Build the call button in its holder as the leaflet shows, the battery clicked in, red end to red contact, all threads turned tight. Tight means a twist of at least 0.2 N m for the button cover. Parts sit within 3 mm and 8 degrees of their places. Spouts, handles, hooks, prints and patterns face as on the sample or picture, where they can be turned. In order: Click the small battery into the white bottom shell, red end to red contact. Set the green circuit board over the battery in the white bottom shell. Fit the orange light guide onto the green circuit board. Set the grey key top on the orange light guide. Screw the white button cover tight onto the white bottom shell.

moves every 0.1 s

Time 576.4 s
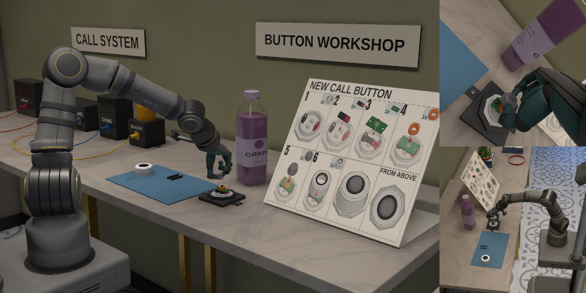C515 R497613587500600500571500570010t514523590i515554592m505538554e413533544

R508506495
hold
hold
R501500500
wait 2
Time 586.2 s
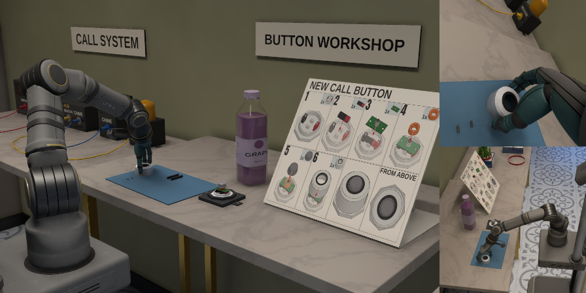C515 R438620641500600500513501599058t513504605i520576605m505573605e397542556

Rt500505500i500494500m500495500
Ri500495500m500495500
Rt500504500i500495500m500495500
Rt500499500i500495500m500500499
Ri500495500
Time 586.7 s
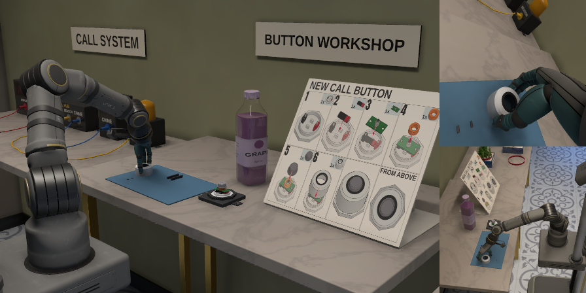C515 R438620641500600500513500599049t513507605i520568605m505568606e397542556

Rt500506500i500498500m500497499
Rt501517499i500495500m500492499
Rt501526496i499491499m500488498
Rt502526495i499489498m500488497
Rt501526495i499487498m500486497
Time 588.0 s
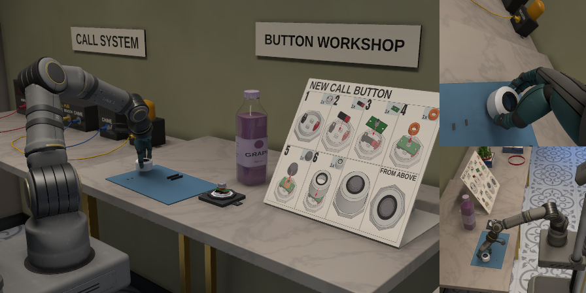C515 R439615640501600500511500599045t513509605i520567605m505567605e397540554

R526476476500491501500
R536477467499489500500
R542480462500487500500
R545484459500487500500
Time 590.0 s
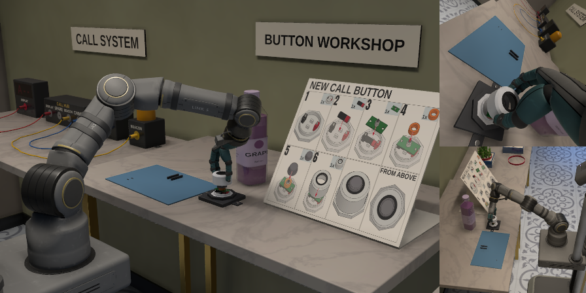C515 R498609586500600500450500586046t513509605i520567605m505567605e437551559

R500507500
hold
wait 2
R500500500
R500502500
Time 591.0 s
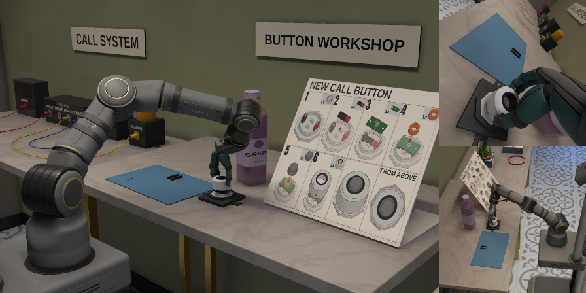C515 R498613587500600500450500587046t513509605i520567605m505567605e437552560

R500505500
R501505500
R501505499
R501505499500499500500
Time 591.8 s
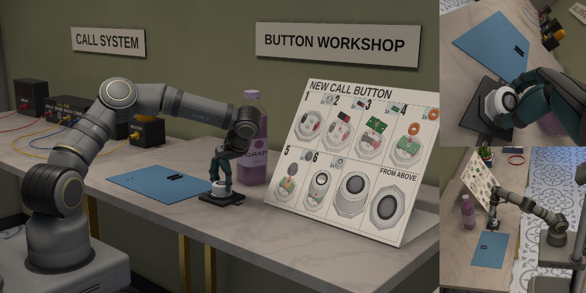C515 R498616587500600500449500586045t514509605i520567605m505567605e438554560

hold
R501500500
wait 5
R501500500500506500500
R501500500500516500500
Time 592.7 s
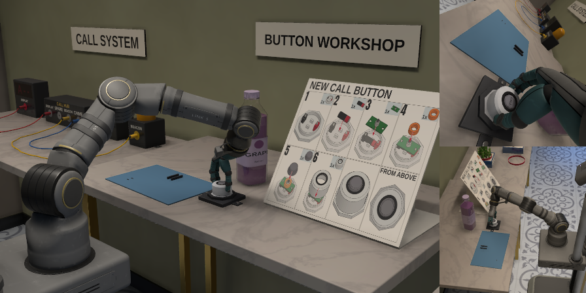C515 R498616587500600500452500588045t514509605i520567605m505566605e437553560

R500500500500529500500
R500500500500541500500
R500500499500551500500
R501501499500557500500
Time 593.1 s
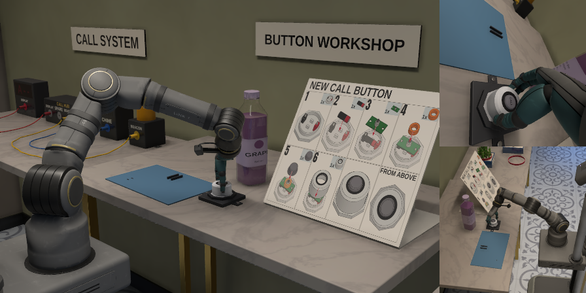C515 R498616587500600500502500600046t514509605i520567605m505566605e428548560

R500501499500560500500
R500501499500559500500
R500500500500555500500
R500500500500550500500
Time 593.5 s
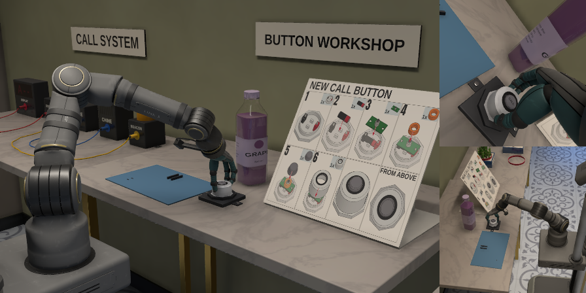C515 R498616587499600500566501575045t513509604i520567605m505567605e411545562

R500500500500544500500
R500501500500539499500
R500501500500536499500
R500501501500535500500
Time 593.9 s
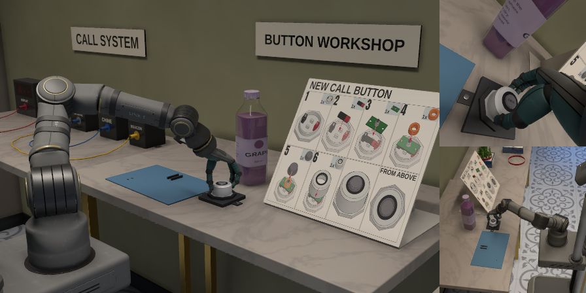C515 R498616586500600501593500536045t513509604i520567605m505567605e399554568

R500501501499534500500
R500501501499534500500
R500501501499535500500
R500502501500537500500
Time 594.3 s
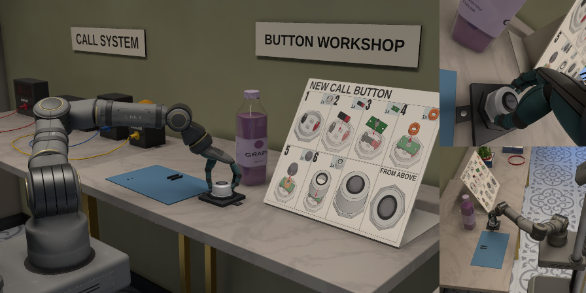C515 R498616586500600501600500500045t512509604i520567605m505567605e394567575

R500502501500540501500
R500502501499542501500
R500503501499545501500
R500503501499547501500
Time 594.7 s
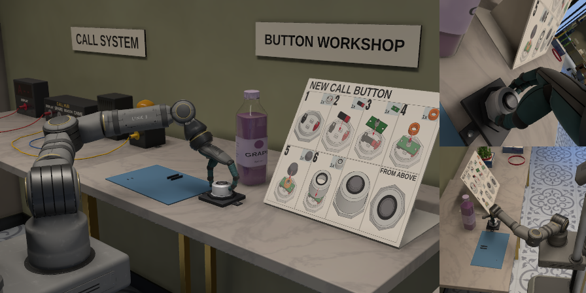C515 R498616586501600501588500452045t511509604i520567605m505567605e397579580

R500502501499545501500
R500502501499540501500
R500502501499530501500t505525495
R500502501500517501500
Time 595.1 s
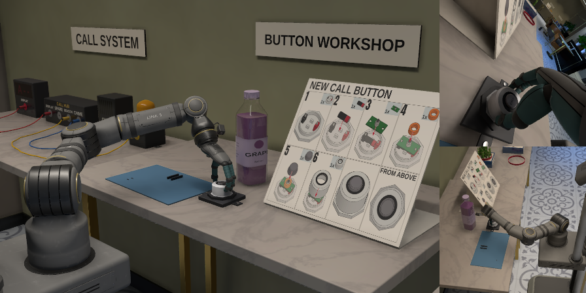C515 R498616586501600500552500415045t511509604i520567605m505567605e408584582

hold
hold
hold
R500503500t503519498i499490499m500489498
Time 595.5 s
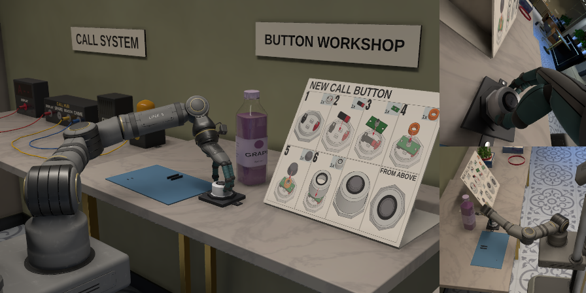C515 R498616586501600500549500413045t512509604i520567605m505567605e410584582

R499503500t501506500i500497500m500496500
R499503500499498501500t500499500i500501500m500501500e497494499
R499503500499496501500t500499500i500501500m500501500e494489498
R500502500499487501500t500498500i500502500m500502500e489482497
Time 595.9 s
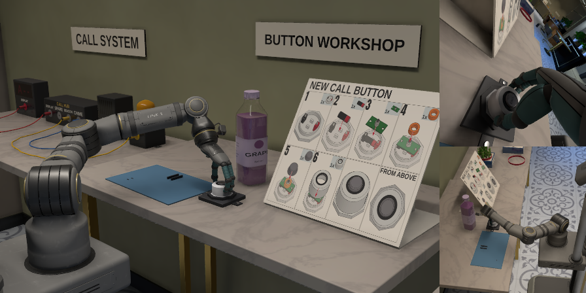C515 R498617586501600500551499414049t512508604i520569605m505569605e408582582

R500502500500477501500t500498500i500502500m500502500e480476494
R500501500500463501500t500494500i500505500m500505500
R500501499500452501500t500494500i500507500m500508500
R500500499499447500500t500496500i500505500m500506500
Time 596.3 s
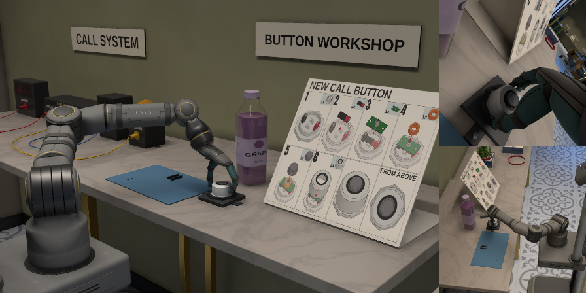C515 R498617587499600501585501447061t512502605i520575605m505576605e400573579

R501500499500446500500m500503500
R501500499500449499500
R501500499500452499500m500499500
R501500499499455499500
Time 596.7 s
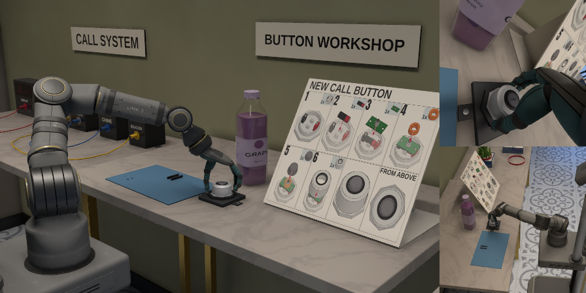C515 R497617586499600500600500506062t512502605i520576605m505577605e397554568

R501500499499456500500
R501500499500457500500t500501500
R501500499500456500500
R501498500501452500500e544476454
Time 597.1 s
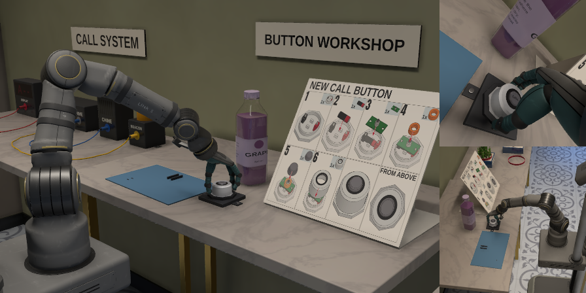C515 R497618586499600499583501555062t512502604i520576605m505576605e411536548

R501496500501447500500e535493480
R501496500501440499500e530509510
R501498501501435499500e530525534
R502499501502433500500e535538546
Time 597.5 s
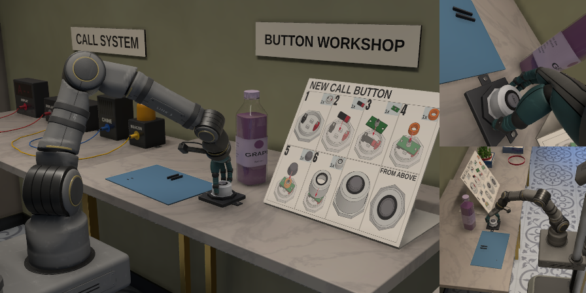C515 R498617586500600499526501597061t512502604i520576605m505576605e422536547

R502500501501432500500e540548547
R500501500500432501500e543549535
R499501499500432501500e543549524
R500501498500433501500e539561525
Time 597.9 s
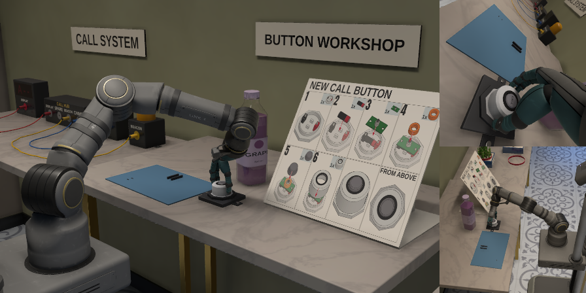C515 R498617586501600500447500585061t512502604i520576605m505576605e436552560

R498502499500442501500e528560524
R496503500499462500500
hold
hold
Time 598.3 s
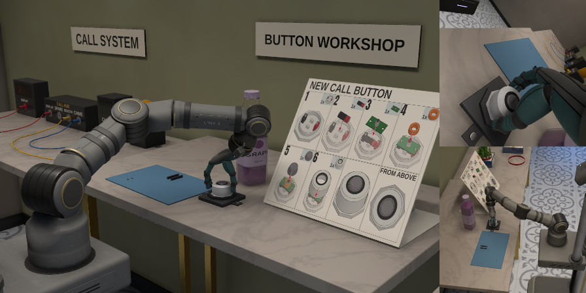C515 R497617586501600500416501555061t512502604i520576605m505576605e443567566

hold
hold
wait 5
R501498500500503501500t500502500i500499500m500499500
R501497500500505501500t501509500i499496500m500496500
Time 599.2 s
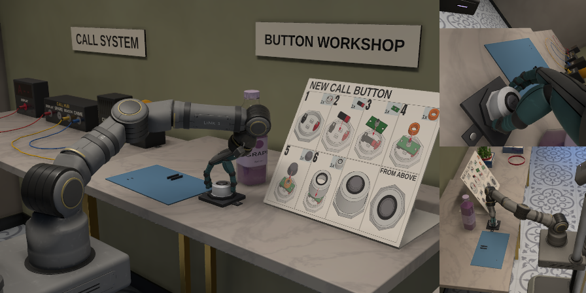C515 R497617586501600500417501556061t512503604i520576605m505576605e443567566

R501497500500505500500t500505500i500495500m500495500
Rt500505500i500495500m500495500
Rt500499500i500495500m500495500
Ri500495500m500495500
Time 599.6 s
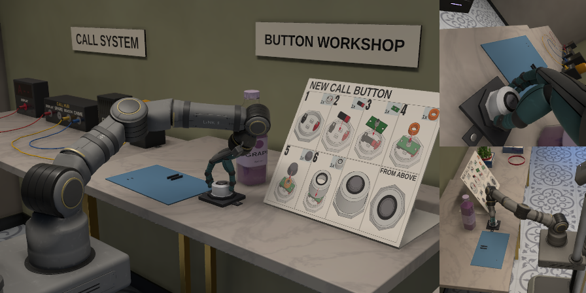C515 R497617586501600500419501559051t513507605i520571605m505571605e443567566

Ri500495500m500495500
Ri500495500m500501500
Ri500499500m500499500
R501500499t500511500i499496500m500495499
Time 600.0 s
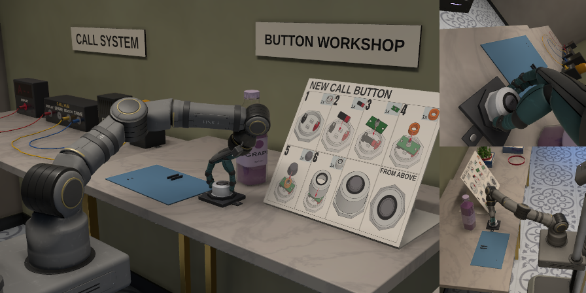C515 R497617586501600500419501559050t513506605i520567605m505569605e443567566

Rt501521498i499492499m500490498
Rt502526496i499488498m500488497
Rm500488497
Rt501525496i499486498m500486497
Rt501525495
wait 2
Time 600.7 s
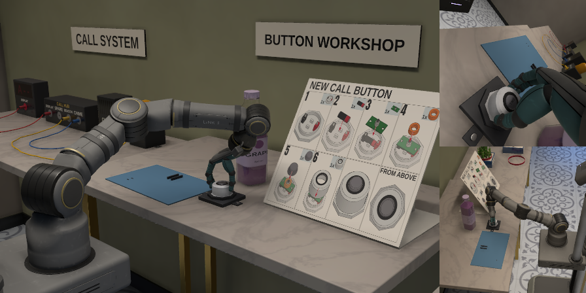C515 R498617586501600500419501559045t513509605i521566605m505567605e443567566

R500500500500506500500
R500500500500517500500
R500501500500532500500
R500501500500546500500
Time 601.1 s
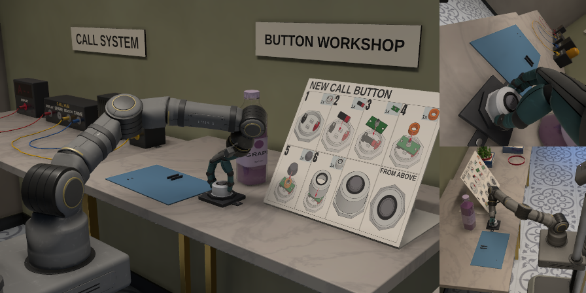C515 R497617586501600500436501577045t512509604i521566605m505567605e440565567

R501501500500556500500
R500501499501562500500
R500501499501566500500
R500500499500567500500
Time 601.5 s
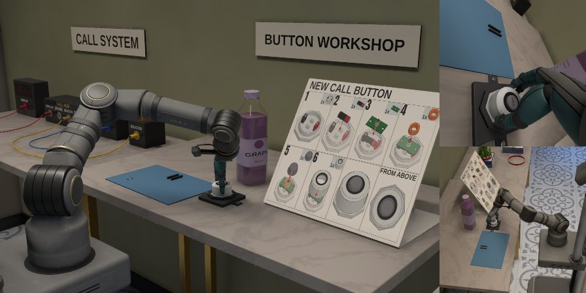C515 R497617587501600500496500600045t512509604i521566605m505567605e425558570

R500500499500565500500t504525496
R500500498500562500500
R500501498500556500500
R500501498500551500500
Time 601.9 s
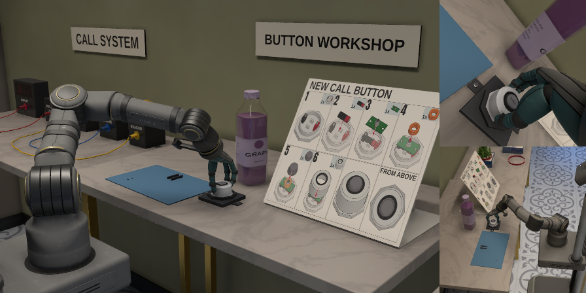C515 R498617586500600500572500569045t512510605i521567606m505568605e406559573

R500500499500546499500
R499501499500542499500
R499501499500540500500
R499501500499538500500
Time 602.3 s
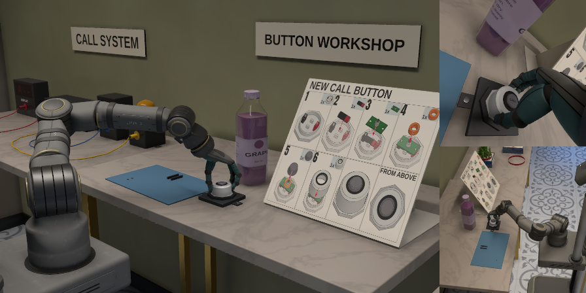C515 R498617586501600501595499530045t513510605i521567606m505568605e395568576

R500501500499539500500
R499502500499539500500
R499502500500541501500
R499502500500544501500
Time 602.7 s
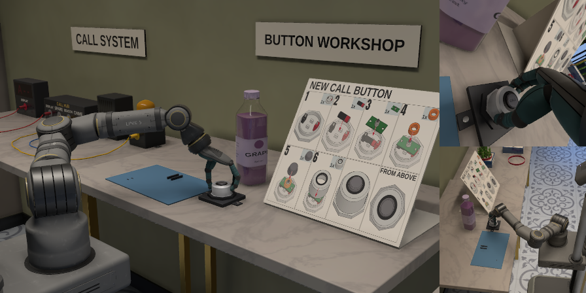C515 R498617586501600501597500476045t514510605i521567606m505568605e394579579

R499502500499547501500
R499501500499550501500i497485497
R499501500499548501500
R499502500499544501500
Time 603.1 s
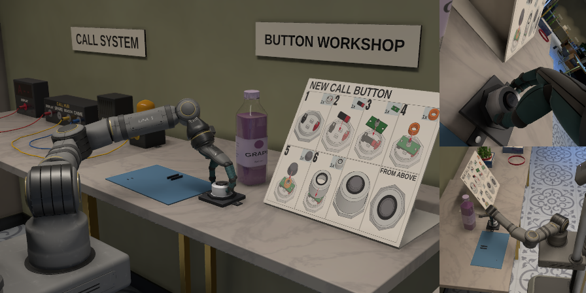C515 R498617586501600501568500427045t514510605i520567605m505568605e402585582

R499502500499532501500
R499502500499518501500
hold
hold
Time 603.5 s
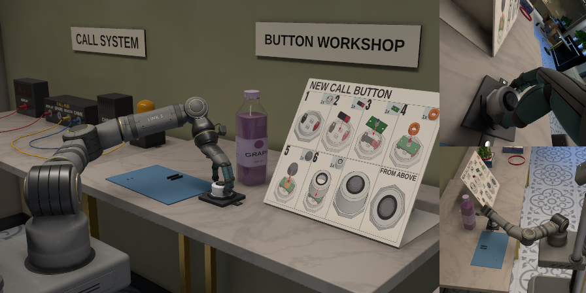C515 R498617586501600500550500413045t514509605i520567605m505568605e409586582

hold
R500501500t500518497i499489498m500489497e500493499
R500500500t500506500i500496500m500496500e501490499
R500500500500499501500t500499500i500501500m500501500e497490498
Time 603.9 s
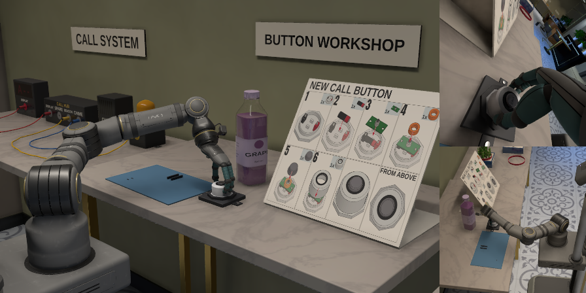C515 R498617586501600500550500413047t514508605i520568605m505568606e409584582

R500500500499496500500t500499500i500502500m500502500e494490498
R500500500499487500500t500499500i499502500m500502500e488484497
R500500500500477500500t500498500i500502500m500502500e478474493
R500500500500463501500t500495500i500505500m500505500
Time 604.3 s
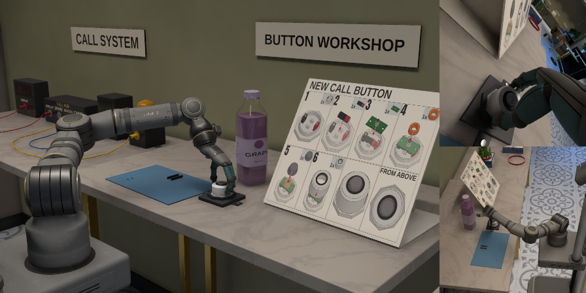C515 R498617586501600500565500424052t514506605i520571605m505571606e405578581

R500500499500452500500t499494500i500508500m500507500
R500500499499446500500t499496500i500506500m500505500
R501500499499446499500i500503500
R501500499499449499500t499500500
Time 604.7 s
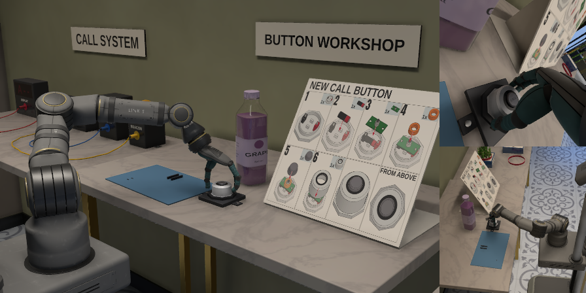C515 R498617586500600500597500477062t514502605i520577605m505576606e396564574

R501500499500453499500i500499500
R501500499500456500500
R501500499499457500500
R501500499499457500500
